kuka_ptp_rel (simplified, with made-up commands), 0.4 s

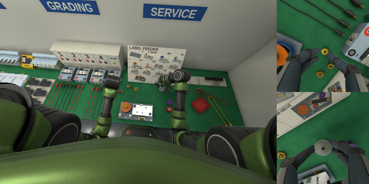R joints -3 0 120 36 -98 128, 464 -138 85, 1 0 -100, -39 -92 0, 35, tips 0 -27 145, 12 26 146, -12 25 146. L joints -10 -11 131 -20 -85 -153, 424 198 85, 0 0 -100, 93 37 0, 18, tips 0 18 145, 12 -17 147, -12 -17 147. Torso joints 602. Base. Camera 93 6 785, 42 4 -91, 10 -100 0

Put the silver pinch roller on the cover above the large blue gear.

R: PTP_REL {A1 -8.03, A2 -3.70, A3 8.27, A4 3.63, A5 -7.63, A6 -1.67}
R: GRIP(20.6)
L: PTP_REL {A1 -0.01, A2 0.04, A3 -0.05, A4 -0.01, A5 -0.01, A6 0.01}
L: GRIP(17.4)
